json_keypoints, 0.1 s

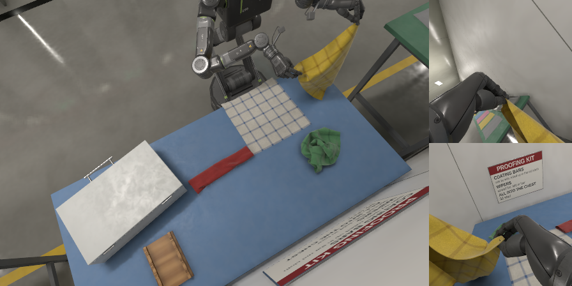R 553 -37 1074, 52 66 -54, 84 -50 20, 0, tips 17 49 120, 25 57 126, 5 46 121, -10 43 56, -22 42 51. L 578 152 1295, 50 51 -70, -49 -50 -72, 0, tips 17 -44 125, 27 -48 125, 6 -46 125, -10 -43 56, -22 -42 51. Base. Camera 1044 -672 2019, -36 13 -92, 47 88 -6
{"right": {"points": [490.1, -117.0, 1138.0, 544.4, -32.4, 1071.8, 561.2, -42.3, 1075.8], "thumb": [16.8, 49.3, 120.2], "index": [25.5, 56.7, 125.9], "middle": [5.5, 45.6, 120.9], "ring": [-9.8, 42.8, 55.6], "little": [-21.7, 41.6, 50.6]}, "left": {"points": [517.6, 91.0, 1379.0, 573.0, 147.1, 1288.1, 582.8, 157.0, 1302.4], "thumb": [16.8, -44.0, 125.4], "index": [26.9, -48.2, 125.0], "middle": [5.8, -46.1, 124.9], "ring": [-10.2, -42.7, 55.7], "little": [-22.1, -42.1, 50.6]}, "base": [0.0, 0.0, 0.000]}

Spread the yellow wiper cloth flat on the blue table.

{"right": {"points": [499.3, -129.0, 1156.2, 547.0, -45.9, 1083.2, 564.6, -54.0, 1088.2], "thumb": [17.8, 64.5, 112.3], "index": [20.7, 42.2, 119.4], "middle": [5.6, 42.4, 119.3], "ring": [-9.9, 43.0, 55.3], "little": [-21.2, 41.2, 51.1]}, "left": {"points": [513.6, 96.0, 1377.9, 572.1, 147.2, 1285.9, 582.7, 156.6, 1300.1], "thumb": [19.0, -75.7, 110.2], "index": [18.5, -34.0, 118.6], "middle": [4.3, -32.8, 116.5], "ring": [-10.3, -43.0, 55.5], "little": [-21.4, -41.3, 51.2]}, "base": [0.0, -0.2, 0.000]}
